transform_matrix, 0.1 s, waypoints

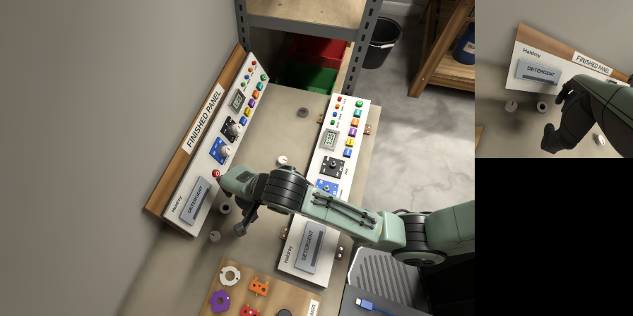R 643 -136 914, 8 6 -100, 64 -77 0, 31, tips 21 20 134, 22 88 130, 8 52 90, -13 48 80. Camera 562 160 1646, 10 -51 -85, -99 -2 -10
matrix: 0.767 0.637 0.077 0.643 0.634 -0.771 0.059 -0.136 0.097 0.004 -0.995 0.914; gripper: 0.031; thumb: 0.021 0.020 0.134; index: 0.022 0.088 0.130; middle: 0.008 0.052 0.090; ring: -0.013 0.048 0.080

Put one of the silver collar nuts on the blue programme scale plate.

matrix: 0.885 0.450 0.116 0.654 0.447 -0.893 0.054 -0.138 0.128 0.004 -0.992 0.914; gripper: 0.025; thumb: 0.022 0.025 0.129; ring: -0.014 0.048 0.080
